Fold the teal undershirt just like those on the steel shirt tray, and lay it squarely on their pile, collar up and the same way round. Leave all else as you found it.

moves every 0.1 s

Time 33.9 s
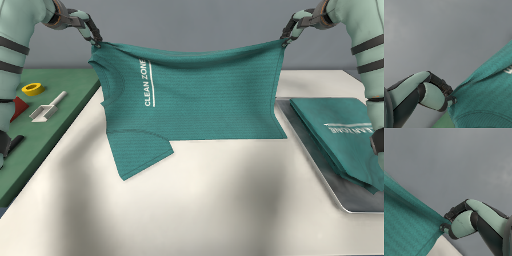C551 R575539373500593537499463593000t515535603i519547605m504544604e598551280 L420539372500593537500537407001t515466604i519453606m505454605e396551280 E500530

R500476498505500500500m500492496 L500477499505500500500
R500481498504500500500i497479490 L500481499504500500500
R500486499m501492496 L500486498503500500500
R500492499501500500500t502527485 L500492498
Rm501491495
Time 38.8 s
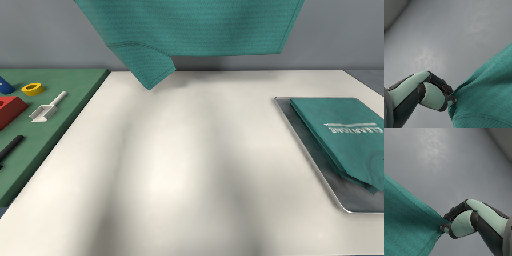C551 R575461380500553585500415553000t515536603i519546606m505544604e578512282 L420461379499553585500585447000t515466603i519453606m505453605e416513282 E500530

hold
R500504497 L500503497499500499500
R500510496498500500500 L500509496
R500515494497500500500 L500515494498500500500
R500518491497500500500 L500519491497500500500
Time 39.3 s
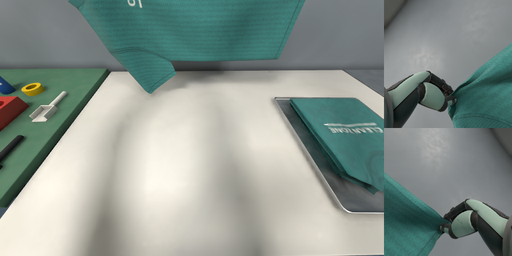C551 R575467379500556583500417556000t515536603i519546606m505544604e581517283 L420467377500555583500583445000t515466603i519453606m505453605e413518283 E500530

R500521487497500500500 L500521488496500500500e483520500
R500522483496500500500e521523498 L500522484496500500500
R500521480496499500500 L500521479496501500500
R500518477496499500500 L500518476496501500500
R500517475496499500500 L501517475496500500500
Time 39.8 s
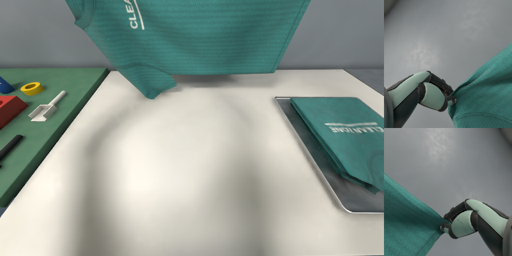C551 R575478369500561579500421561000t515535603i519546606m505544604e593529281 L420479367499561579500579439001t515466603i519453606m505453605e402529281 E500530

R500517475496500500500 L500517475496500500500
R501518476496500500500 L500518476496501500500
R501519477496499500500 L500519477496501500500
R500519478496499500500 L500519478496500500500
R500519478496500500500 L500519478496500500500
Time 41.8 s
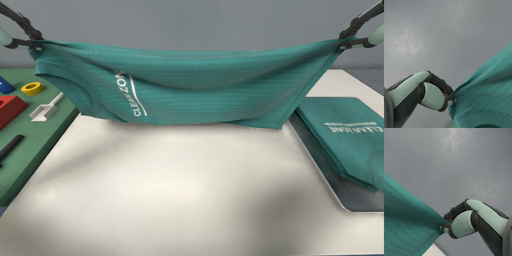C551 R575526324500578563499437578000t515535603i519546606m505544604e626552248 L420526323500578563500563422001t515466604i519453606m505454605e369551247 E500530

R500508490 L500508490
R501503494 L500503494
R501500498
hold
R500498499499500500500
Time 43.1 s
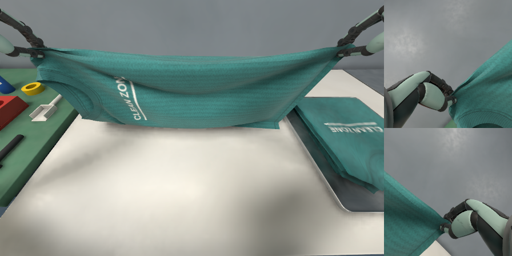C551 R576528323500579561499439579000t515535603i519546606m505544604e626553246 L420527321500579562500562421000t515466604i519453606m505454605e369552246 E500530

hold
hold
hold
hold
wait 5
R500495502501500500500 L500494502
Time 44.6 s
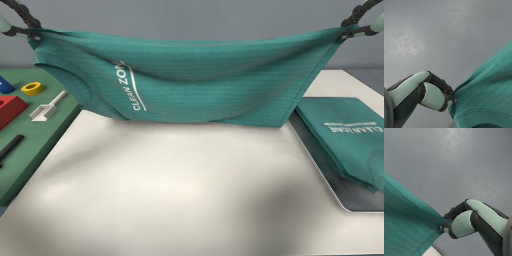C551 R576520329500577564499436577000t515535603i519546606m505544604e624548252 L420520328499577564500564423001t515466604i519453606m505454605e371547251 E500530

R499476517504500501500 L500476517504500499500
R500476517504500500500e486499522 L500476517504500499500e513498523
R500476517504500500500 L500476517504500500500e515498523
R500477517504500500500 L500477517504500500500e514498521
R500479515503500500500 L500479515504500500500
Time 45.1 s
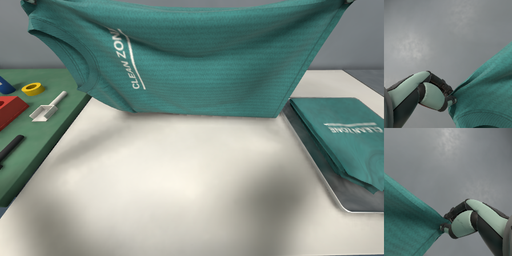C551 R575508340500573568499432573000t515536603i519546606m505544604e617545263 L420508339500573568500568427001t515466604i519453606m505454605e378544262 E500530

R500481513503500500500 L500482513503500500500
R500484509503500500500 L500484510503500500500
R500489505 L500488506
R500493502502500500500 L500493502
hold
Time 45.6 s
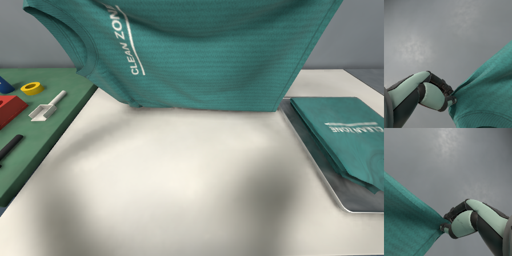C551 R575501345500571571499430571000t515536603i519546606m505544604e613542267 L420501344500571570500570429001t515466604i519453606m505454605e382542266 E500530

hold
hold
hold
hold
hold
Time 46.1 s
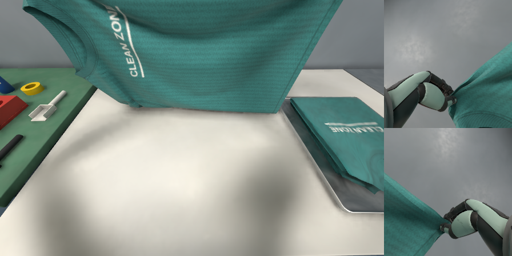C551 R575501345500571571499429571000t515536603i519546606m505544604e613543267 L420501344500571570500570429001t515466604i519453606m505454605e382542266 E500530

hold
hold
hold
hold
hold
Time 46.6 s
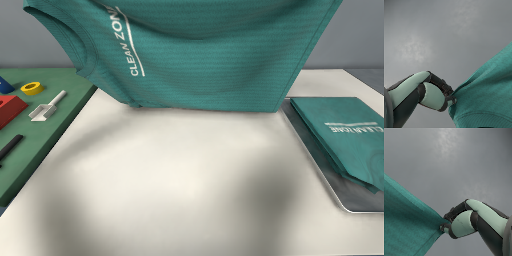C551 R575501345500571571499429571000t515536603i519546606m505544604e613543267 L420501344500571570500570429001t515466604i519453606m505454605e382542266 E500530

hold
hold
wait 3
R500501495 L500501495
R500504491499500500500 L500504491
R500505486 L499505486499500500500
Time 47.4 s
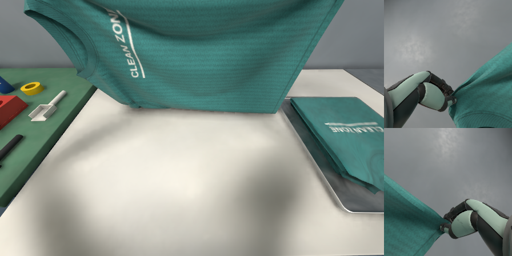C551 R575502344500571570499430571000t515536603i519546606m505544604e614543266 L420502342500571571500571429001t515466604i519453606m505454605e381543265 E500530

R500506482499500500500 L499506482
R500506478498500500500 L500506478498500500500
R501506476 L500505475
R501505474498500500500 L500505474498500500500
R500504474497500500500 L500504474498500500500
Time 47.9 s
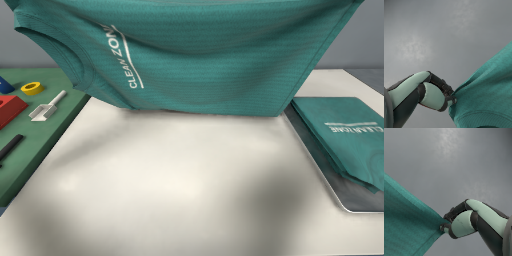C551 R575507332500572569499431572000t515536603i519546606m505544604e621543257 L420507331500573569500569427001t515466604i519453606m505454605e374542256 E500530

R500505475497500500500 L500505475497500500500e492498485
R501507475497500500500e509499483 L499507475497500500500e492500484
R501510476496500500500e508501484 L500510477496500500500
R500513479496500500500 L500513479496500500500
R500513483496500500500 L500513482496500500500
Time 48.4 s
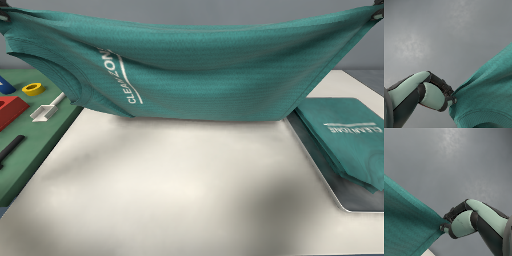C551 R575513320500576565499435576000t515536603i519546606m505544604e626543247 L420513318500576565500565424001t515466604i519453606m505454605e369542246 E500530

R501513485497500500500 L499512485496500500500
R501510489498500500500 L499509489
R500507492498500500500 L500507492498500500500
R500503495 L500503496
R501500498499501500500
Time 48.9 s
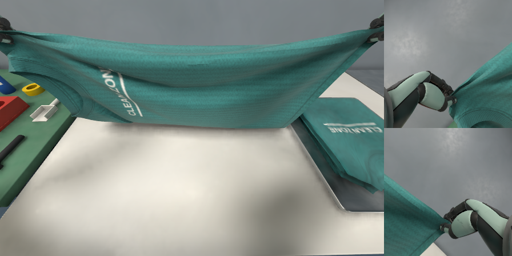C551 R576519315500578562499438578000t515536603i519546606m505544604e628546244 L420518314500579562500562421001t515466604i519453605m505454605e368544243 E500530

L499499498
R500498498
hold
hold
hold
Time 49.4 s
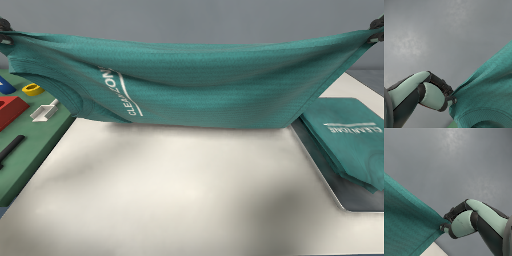C551 R576519315500579562500438579000t515536603i519546606m505544604e628545243 L420519313500579561500561421001t515466604i519453605m505454605e368545243 E500530

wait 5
R500499500 L500498499
R500499501 L500498501 B498500500
R501498502 L500499503 B496500500
R501497503 L500498503 B495500500
R500498505 L500497504 B493500500
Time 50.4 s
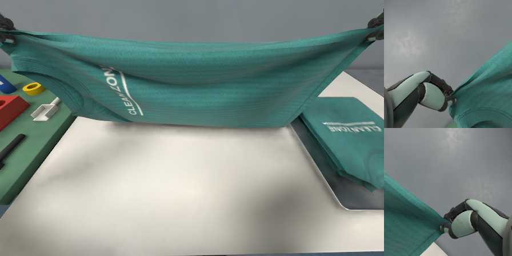C551 R576519316500579562500438579000t515536603i519546606m505544604e627545244 L420519315500579561500561421001t515466604i519453605m505454605e368544243 E500530

R500499507 L499498507 B491500500
R500498508e496504510 L499499508e503505510 B490500500
R500497509 L500498509 B489500500
R500499511 L500498512 B488500500
R500498512 L500498512 B486500500
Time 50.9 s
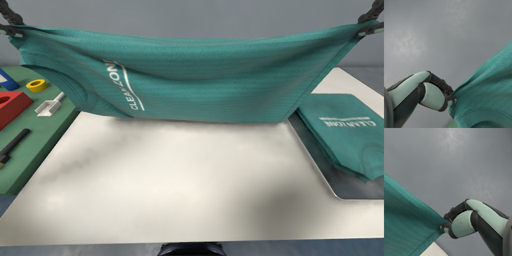C551 R576518322500579561500439579000t515536603i519546606m505544604e626545248 L420518321500579561500561421001t515467604i519453605m505454605e369544247 E500530

R500498512 L500498512 B485500500
R500498512 L500498512 B485500500
R500499514 L500499514 B485500500
R501499515 L500499515 B484500500
R500498514 L499498514 B484500501
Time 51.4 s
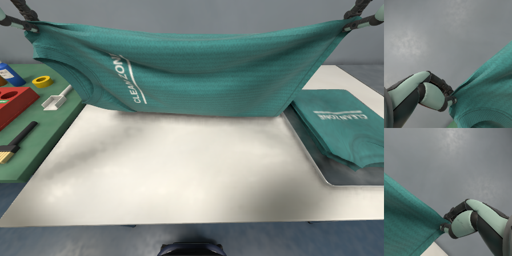C551 R576519331500579561500439579000t515536603i519546606m505544604e623546253 L420518329500579561500561421001t515467604i519453605m505454605e372545252 E500530

R500497513 L500498512 B485500501
R500498513 L500498513 B485500500
R500499513 L500498514 B485500500
R500499512 L500498512 B486500500
R500498511 L500498511e508506512 B487500500
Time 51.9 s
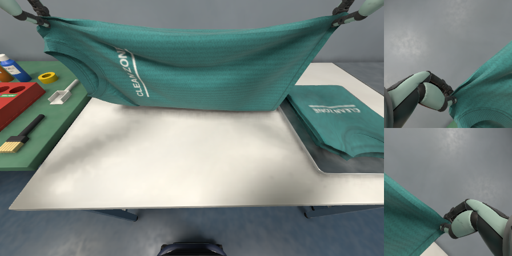C551 R576518339500579561500439579000t515536603i519546606m505544604e620547259 L420518337500579561500561421001t515467604i519453605m505454605e375547258 E500530

R500498510e492507512 L500499511e508507512 B488500500
R500498510 L500499509e507505510 B489500500
R500499508 L500498508 B490500500
R500498506 L499498506 B492500500
R500498504 L500498504 B494500500
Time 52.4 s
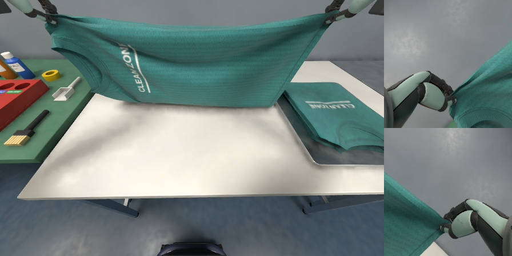C551 R575518344500579562500438579000t515536603i519546606m505544604e617549264 L420518343500579561500561421001t515467604i519453605m505454605e378548263 E500530

R500498503 L500498503 B495500500
R500499502 L500499502 B497500500
hold
hold
hold
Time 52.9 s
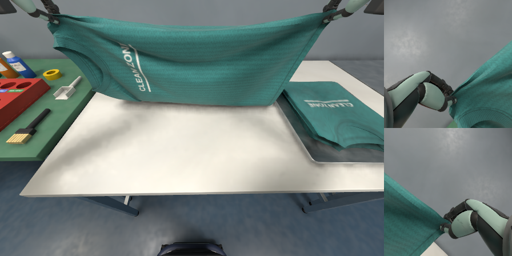C551 R575518346500579562500438579000t515536603i519546606m505544604e616549264 L420518344500579561500561421001t515467604i519453605m505454605e379549263 E500530

hold
R500499498 L500499498
Re499500499 L500500499e501500499
R500499499e499497496 Le501497496
R500499499e499496494 Le501496494
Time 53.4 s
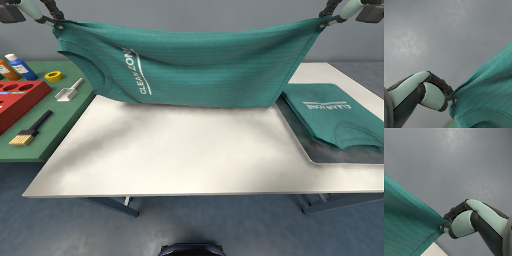C550 R575521347500579562500438579000t515536603i519546606m505544604e616551264 L420521346500579562500562421001t515467604i519453605m505454605e379550263 E500530

Re498496493 L500500498e502496493
Re498494492 Le502494492
Re498492491 Le502492491
Re498493491 L500500499e502493491
Re498492491 Le503492491
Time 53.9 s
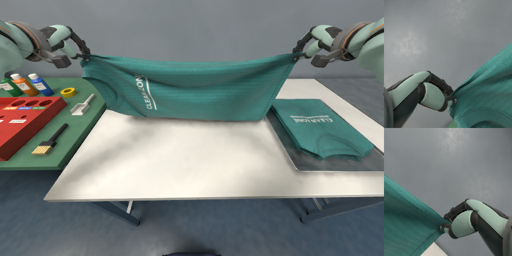C546 R575536356500579562500438579000t515536603i519546606m505544604e616561267 L420536354500579562500562421001t515467604i519453605m505454605e379560266 E500530

R500499498e497492491 Le503492491
Re497491491 L500499499e503491491
Re497491492 Le504492492
R500498499e496492493 L500498498e504493493
R500498499e496494495 Le503494495
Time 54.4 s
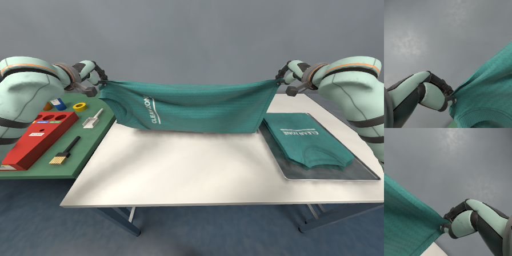C542 R575550364500579562500438579000t515536603i519546606m505544604e615570270 L420550363500579562500562421001t515467604i519453605m505454605e380570269 E500530

Re498495497 Le502495497
R500498499e498497498 L500498499e502497498
hold
hold
hold
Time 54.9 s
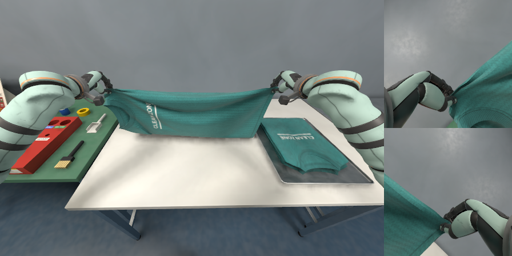C541 R575555366500579562500438579000t515536603i519546606m505544604e615573271 L420555365500579561500561421001t515467604i519453605m505454605e380573270 E500530

hold
hold
hold
hold
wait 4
R500502496 L500501496
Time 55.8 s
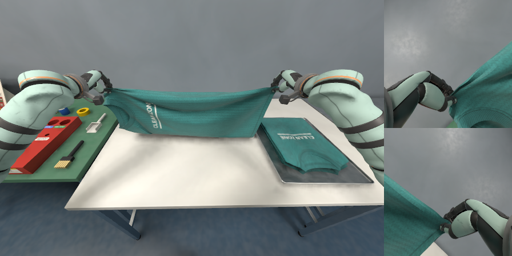C541 R575554366500579562500438579000t515536603i519546606m505544604e615573270 L421554365500579561500561421001t515467604i519453605m505454605e380572270 E500530

R501506493499500500500 L500506493499500500500
R501510490 L500509490
R500513487499500500500 L500512488499500500500
R500516485498500500500 L500516485498500500500
R501518484497500500500 L500518484498500500500
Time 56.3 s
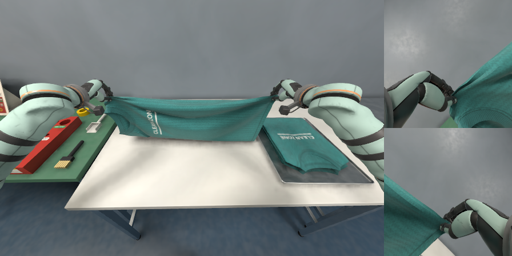C541 R576561361500580560500440580000t515536603i519546606m505544604e617576265 L421561360500580560500560420001t515467604i518453605m505454605e378576265 E500530

R501519483 L500519483498500500500
R501519483498500500500 L500519483497500500500
R501519483497500500500 L500519483
R500519483 L500519483498500500500
R500519482498500500500 L500519483497500500500
